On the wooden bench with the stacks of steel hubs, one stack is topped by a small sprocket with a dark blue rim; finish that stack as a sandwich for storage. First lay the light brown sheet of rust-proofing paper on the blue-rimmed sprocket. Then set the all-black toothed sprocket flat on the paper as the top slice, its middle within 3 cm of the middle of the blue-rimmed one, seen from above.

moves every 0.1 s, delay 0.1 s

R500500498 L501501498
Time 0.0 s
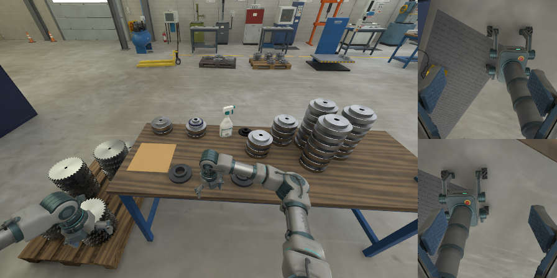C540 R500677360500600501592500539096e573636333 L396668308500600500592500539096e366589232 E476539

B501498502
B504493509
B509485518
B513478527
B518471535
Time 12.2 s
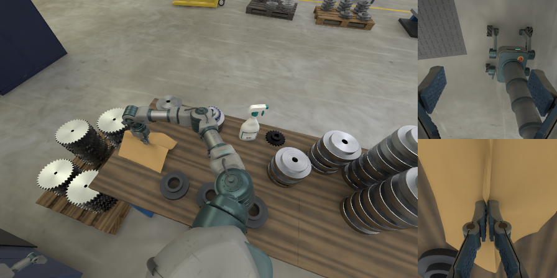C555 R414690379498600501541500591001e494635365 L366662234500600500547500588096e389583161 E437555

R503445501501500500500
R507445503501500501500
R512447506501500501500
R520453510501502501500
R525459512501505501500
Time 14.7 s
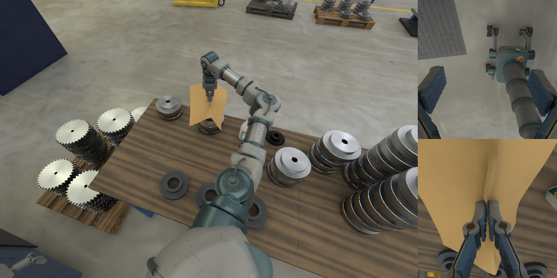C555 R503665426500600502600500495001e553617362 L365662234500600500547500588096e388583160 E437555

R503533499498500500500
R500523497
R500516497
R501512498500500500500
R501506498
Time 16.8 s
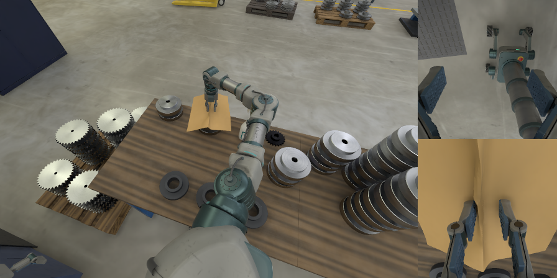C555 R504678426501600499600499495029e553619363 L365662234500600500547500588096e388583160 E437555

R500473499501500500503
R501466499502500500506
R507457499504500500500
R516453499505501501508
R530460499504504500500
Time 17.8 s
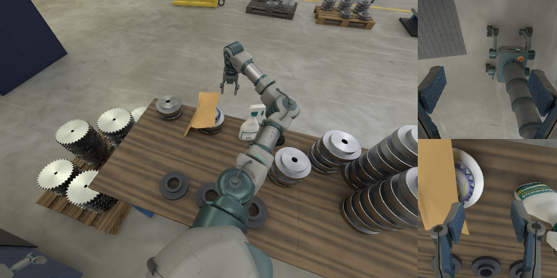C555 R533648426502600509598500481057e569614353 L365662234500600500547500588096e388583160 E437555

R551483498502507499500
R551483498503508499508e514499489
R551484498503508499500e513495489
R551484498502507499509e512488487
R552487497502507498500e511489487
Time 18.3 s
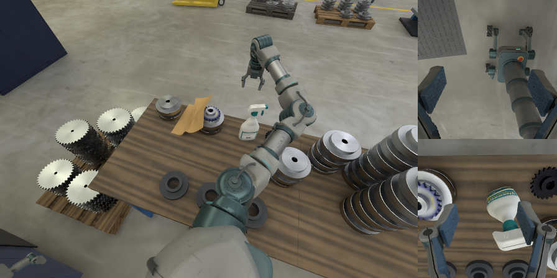C555 R561640425504599513595500468079e578610345 L365662234500600500547500588096e388583160 E437555

R552491494503508498509e512495488
R551499490503509499500e515499484
R549509485502510500500e517502481
R543520480499510501500e516507482
R535528477496510502500
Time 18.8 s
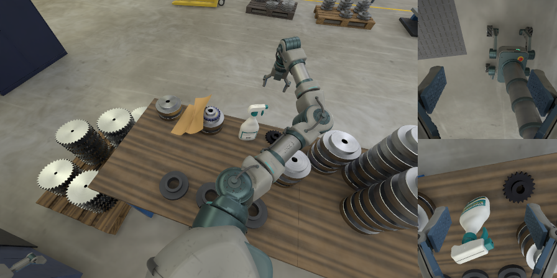C555 R587643420507599514588500452088e586610335 L365662234500600500547500588096e388583161 E437555

R527535475495509503500
R520539474496508503500
R517541473496507502500e513518480
R515541473496507502500e510520483 Le500500502
R513544476496507503500e507519486 Le501501501
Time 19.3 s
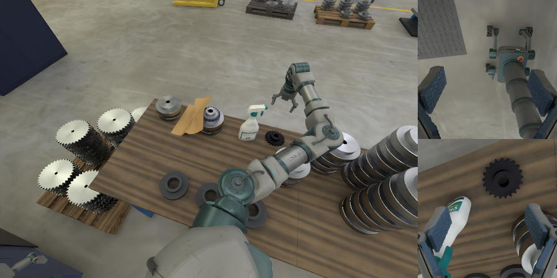C555 R598667406504600505579500439088e594619324 L365663234500600500547500588096e387583161 E437555

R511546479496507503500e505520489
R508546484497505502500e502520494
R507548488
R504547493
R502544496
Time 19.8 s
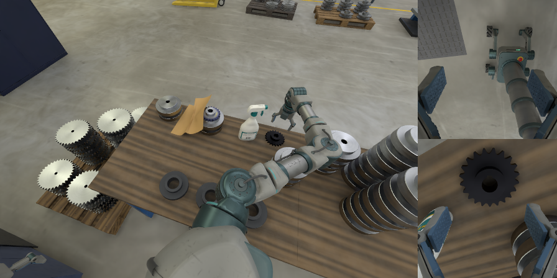C555 R602694399501600500575499434088e595629320 L365663234500600500547500588096e387583161 E437555

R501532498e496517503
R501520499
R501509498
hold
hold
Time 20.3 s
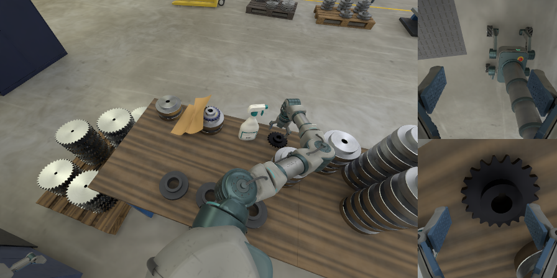C555 R602704398501600500575499434088e594634320 L365662234500600500547500588096e387583161 E437555

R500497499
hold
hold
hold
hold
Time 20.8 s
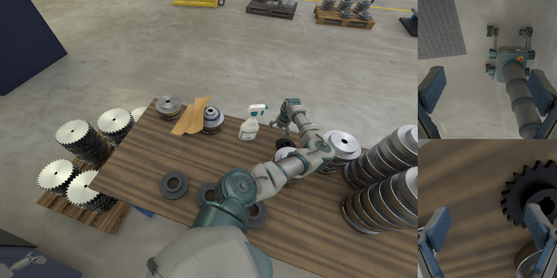C555 R602704399501600500575499434088e594634320 L365662234500600500547500588096e388583161 E437555

R501490498
R501480498500500500497
R500468498
R499457499499500500494e502483499
R498450502e500483503
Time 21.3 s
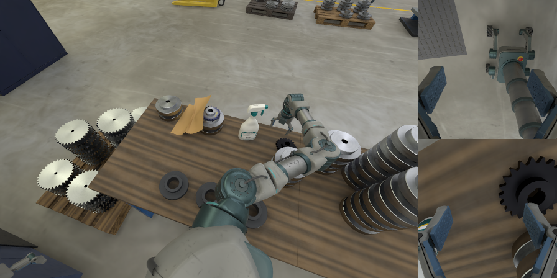C555 R602691399501600500575499434082e595628319 L365662234500600500547500588096e387583161 E437555

R496448505500500500500e499480505
R492448509502498499500e498479509
R490449513503496498495e495482511
R488450516503496497500e492482516
R486453519504496497500e491483518
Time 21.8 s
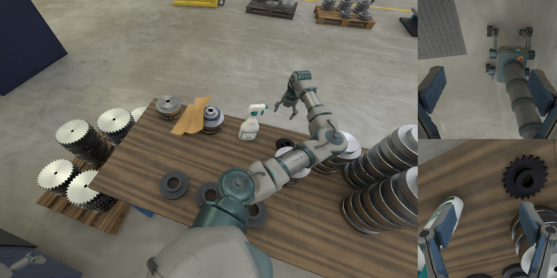C555 R598663405504600504578499437077e594617324 L365661234500600500547500588096e388583161 E437555

R484454521504495497500e488484520
R482455521504495497495
R476459519505495497500
R470461518505495497497
R464467516504495498500
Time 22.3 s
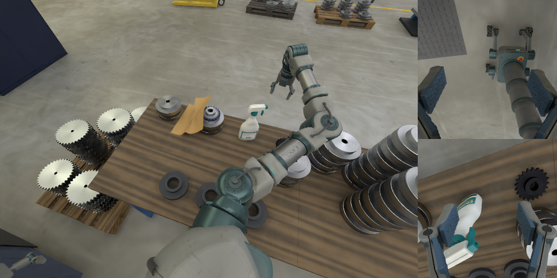C555 R586641416509599512583499444069e587608333 L365662234500600500547500588096e388583161 E437555

R458475513503494498497e485485517
R453484509502494499500
R449491506502494500500
R448497503502495500500
R448501501501495500495
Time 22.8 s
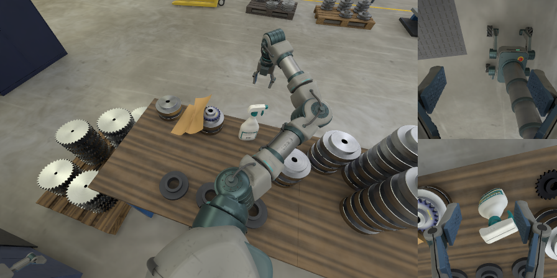C555 R561633422510598517588499453065e581604341 L365662234500600500547500588096e388583161 E437555

R448503500501495500500e484507518
R449503500501495500500
R448503500501495500500
R449503500501495500495
R448503500501495501500
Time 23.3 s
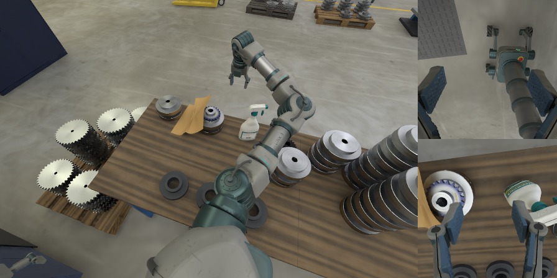C555 R532635423509598520592499462055e571607351 L365662234500600500547500588096e388583161 E437555

R448504500501495501500
R449508500501495500497
R450511500501495500494
R452515500502495500500
R454520501502495499500
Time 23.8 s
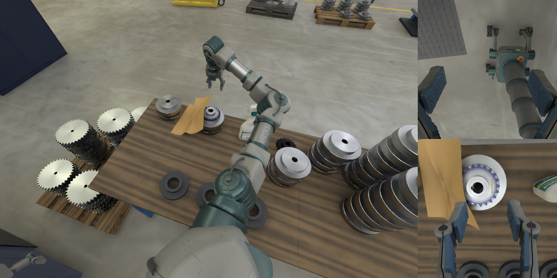C555 R504641425507597522596499471049e556614361 L365662234500600500547500588096e388583160 E437555

R457525501500496495500
R460529501498497492500e455520517
R462534501498497490500
R466536501499497489500
R470540501498497489500
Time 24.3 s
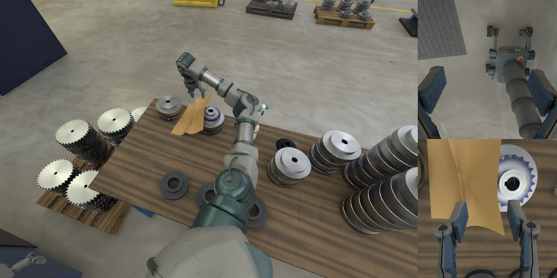C555 R482659426521596520596484477050e533625368 L365663234500600500547500588096e389583160 E437555

R474540501498498490500
R476540501499498491500
R479537501499498492500
R485528500499498493500
R490518499500499496500
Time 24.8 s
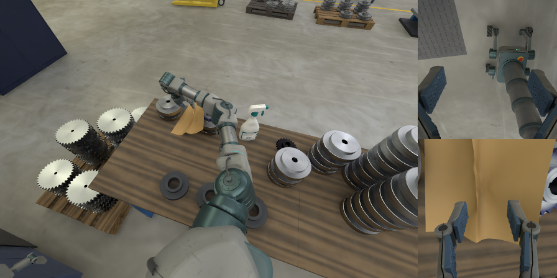C555 R469680428536592517592467481050e513634368 L366663234500600500547500588096e389583160 E437555

R496507499500500498500
hold
hold
hold
R501506501501499499497
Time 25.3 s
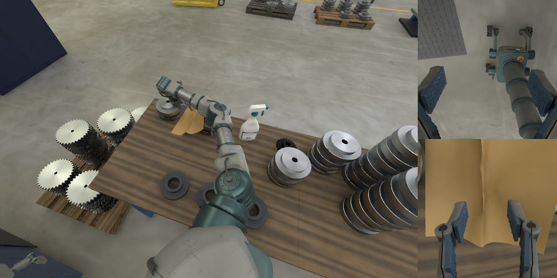C555 R468683428538591517592465482049e510635368 L366662234500600500547500588096e389583160 E437555

R501515503501499497500
R502525506502499495493
R504532508503498494500
R507531507502499496500
R511526505
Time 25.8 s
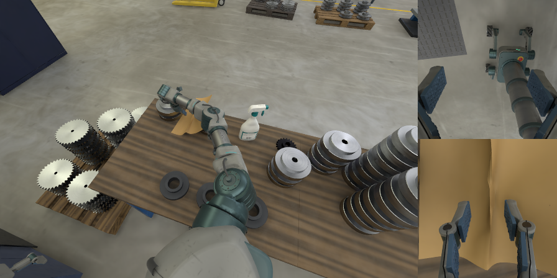C555 R470697432545587520589458482042e503640366 L366663234500600500547500588096e389583160 E437555

R511518503501500500500
R508513502
R506510501
R506510501
R506510501
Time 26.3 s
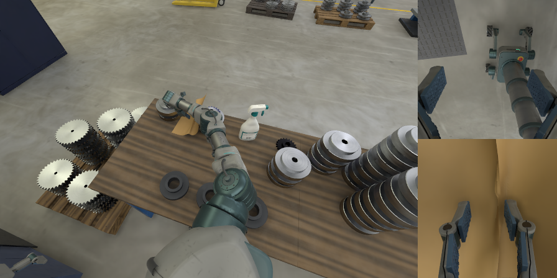C555 R474706435545587520589458482042e503643365 L366662234500600500547500588096e389583160 E437555

R506508501
R504503500
R502499498
hold
hold
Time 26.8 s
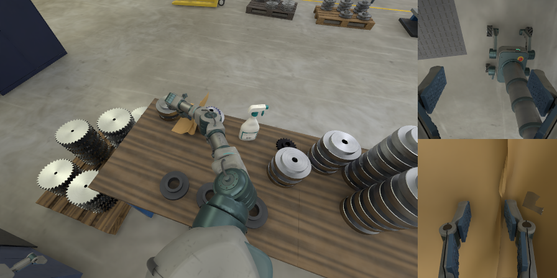C555 R475709435545587521589458482042e502644365 L366662234500600500547500588096e389583160 E437555

hold
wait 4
R501499498499500501500
R501502498498501503500
R500504499497502506495
R500505499496502509500
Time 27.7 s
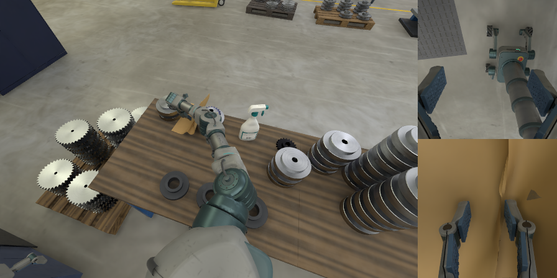C555 R475710436542589517590461482042e502644365 L366662234500600500547500588096e389583161 E437555

R498507499495502512493
R495509499493502514500
R493510498493502515497
R492511497494502515500
R498504500496503512500
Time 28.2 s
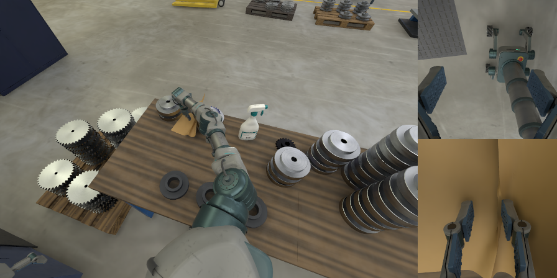C555 R473712436521598506596480482035e504644366 L366663234500600500547500588096e389583161 E437555

R501498499497502509500
R502498497498501505500
R501499496
hold
R500499497
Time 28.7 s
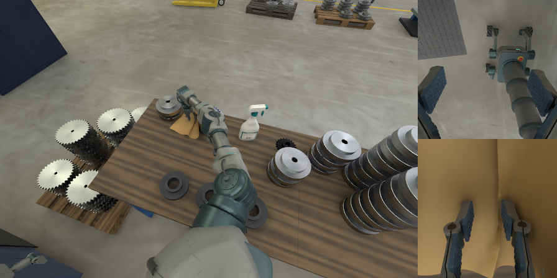C555 R473713436513599502597488480035e505643365 L366662234500600500547500588096e389583160 E437555

hold
hold
hold
R501499498501500502500
R501503498501500505500
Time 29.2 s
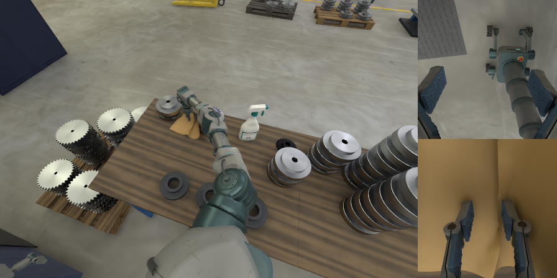C555 R473713436512599502597489480035e506644365 L366662234500600500547500588096e389583160 E437555

R501505497501499506500
R502506497501499507500
R501505498500500505497
R501502498500500502508
hold
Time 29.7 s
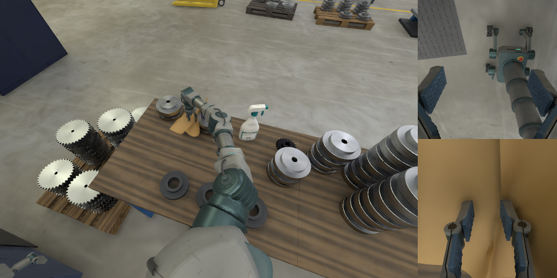C555 R473714437502600504598499481033e512645367 L366662234500600500547500588096e388583161 E437555

hold
hold
hold
R501502498
R501502498500500499492
R501502498500500500500
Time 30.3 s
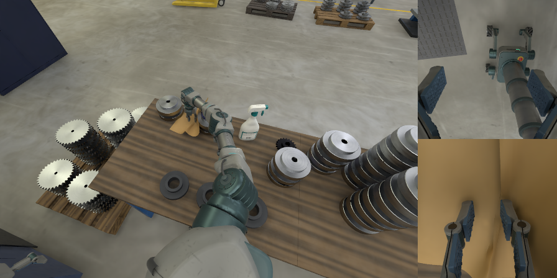C555 R473714436502600504598499481033e513645367 L366662234500600500547500588096e389583161 E437555

R501502498500500500490
R502502498500500500492
hold
R501501498
R501501498500500499493
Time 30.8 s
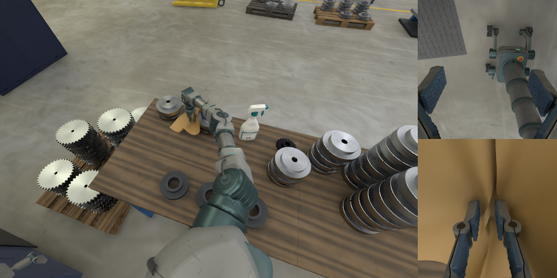C555 R473714436501600504598500481019e513645367 L366662234500600500547500588096e389583161 E437555

hold
R501501498
hold
R501502498500500500496
hold
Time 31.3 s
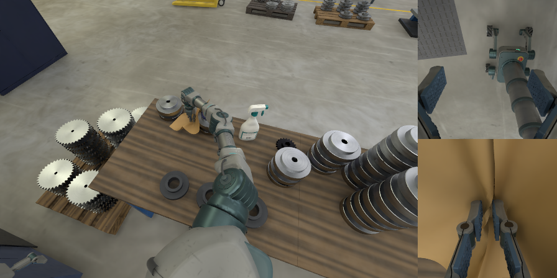C555 R473714436502600504598499481010e513645367 L366662234500600500547500588096e389583161 E437555

R501501498
hold
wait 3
R501502498
R501502498500500500495
hold
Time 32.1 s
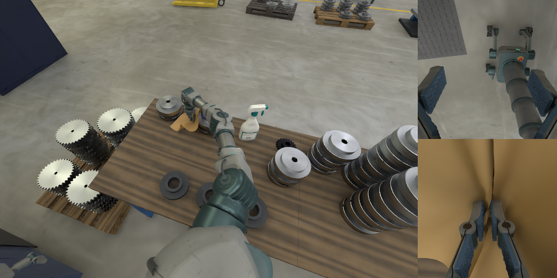C555 R473714436501600504598499481006e513645367 L366662234500600500547500588096e389583161 E437555

R501501499
hold
R500502498
hold
hold
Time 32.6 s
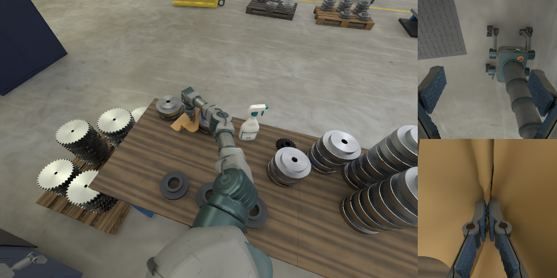C555 R473714436502600504598499481002e513645367 L366662234500600500547500588096e389583161 E437555

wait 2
R500493498
R500483498
R501469499
R501458498
R501452498
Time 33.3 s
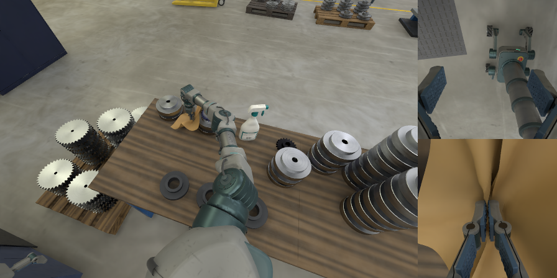C555 R473705436502600504598499481001e518640367 L366662234500600500547500588096e389583160 E437555

R501450498
R500449498
R500449498
R500449498
R500449498
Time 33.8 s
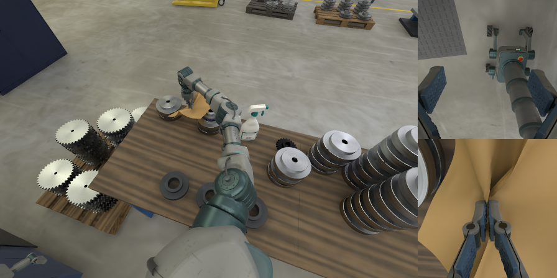C555 R473679436501600504598499481001e520631369 L366662234500600500547500588096e389583160 E437555

R501449498500500500500
R504450497
R512454495
R523460492
R535473488
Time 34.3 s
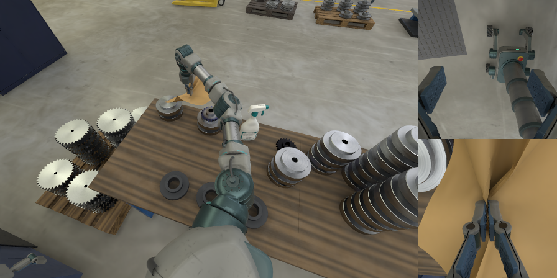C555 R477653434501600504598500481001e523622370 L366663234500600500547500588096e389583160 E437555

R544486486
R545497486
R541502487
R531503489
R520501492
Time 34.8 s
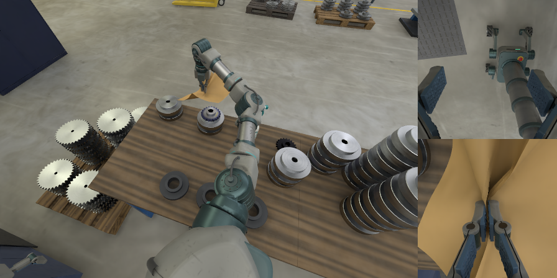C555 R498649428501600504598500481001e546619365 L365662234500600500547500588096e388583160 E437555

R509500495
hold
hold
R501498498
hold
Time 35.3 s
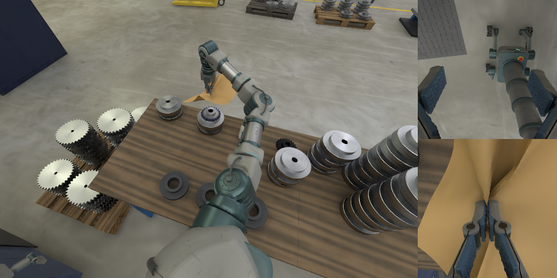C555 R501650427501600504598499481001e548618364 L365662234500600500547500588096e388583160 E437555

hold
hold
R500506498
R501515498499500500500
R502526498
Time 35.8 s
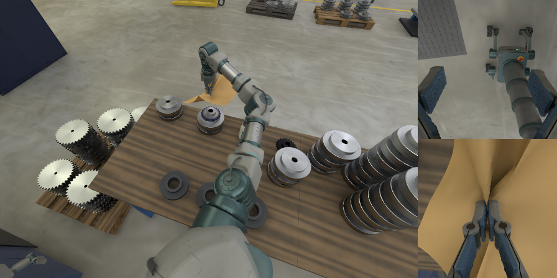C555 R501653427501600503598499481001e549618364 L365662234500600500547500588096e388583160 E437555

R503534498498500501500
R504536497
R504534497499500501500
R502526497499500501500
R501517498
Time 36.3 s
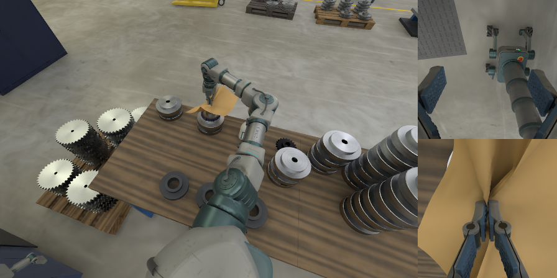C555 R502672426500600500598500481001e552618363 L365662234500600500547500588096e388583160 E437555

R501513498
R501512498
R501511498
R501509498
R500504498
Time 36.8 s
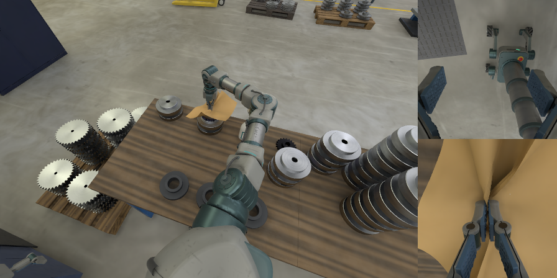C555 R502679426500600500598500481001e552619363 L365662234500600500547500588096e388583160 E437555

R500500498
hold
hold
hold
hold
R500499499
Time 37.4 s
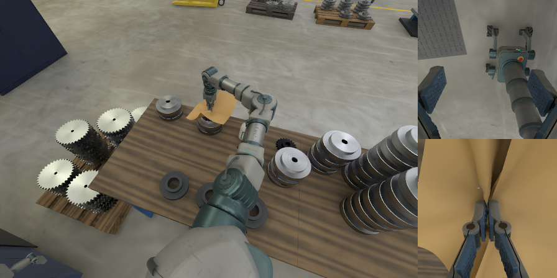C555 R502680426500600500598500481001e552619363 L365662234500600500547500588096e388583160 E437555

hold
hold
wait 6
R501499499
R501500499
hold
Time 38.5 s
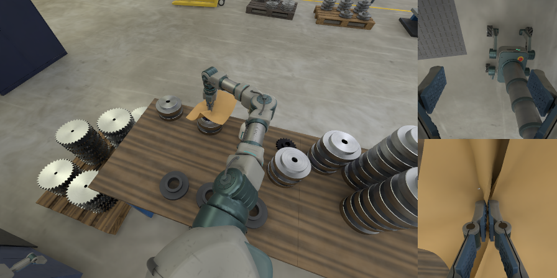C555 R502680427500600500598500481001e551619363 L365662234500600500547500588096e388583160 E437555

R500499498500500500510
R500499498500500500507
hold
R501498498
R501498498500500500508
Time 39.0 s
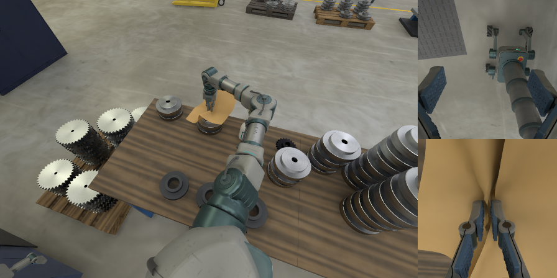C555 R502680427500600500598500481007e551619363 L365662234500600500547500588096e388583160 E437555

R501499499
hold
hold
R501500498500500500507
hold
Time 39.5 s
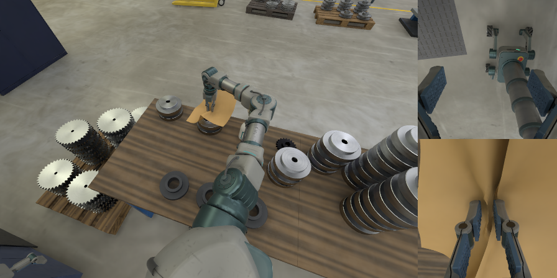C555 R502680427500600500598500481018e551619363 L365662234500600500547500588096e388583161 E437555

hold
R500499499
R500499499500500500506
hold
R501500498
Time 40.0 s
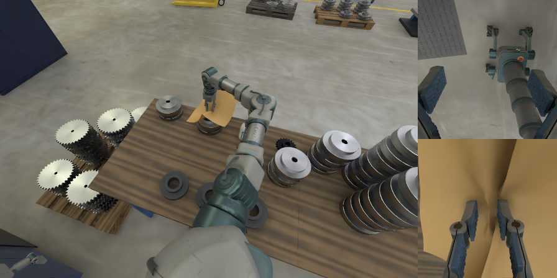C555 R502680427500600500598500481028e551620364 L365662234500600500547500588096e388583161 E437555

hold
R501500498500500500506
hold
R501499499
hold
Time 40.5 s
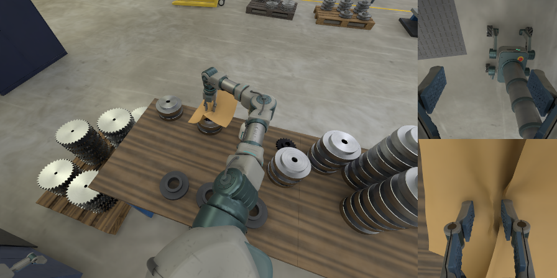C555 R502680427500600500598500481034e551619364 L365662234500600500547500588096e388583161 E437555

hold
hold
R500500498
hold
hold
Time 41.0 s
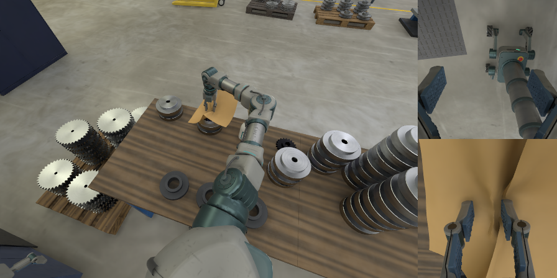C555 R502680427500600500598500481034e551620364 L365662234500600500547500588096e388583161 E437555

hold
hold
R499500499
R497500499
R495500500
R494500500
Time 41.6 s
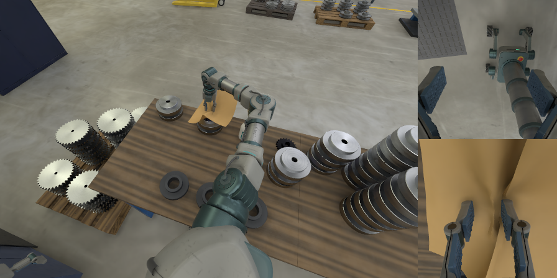C555 R501680427500600500598500481034e550620364 L365662234500600500547500588096e388583161 E437555

R495500500
R496500499
R498499499
R499498499
R500496499
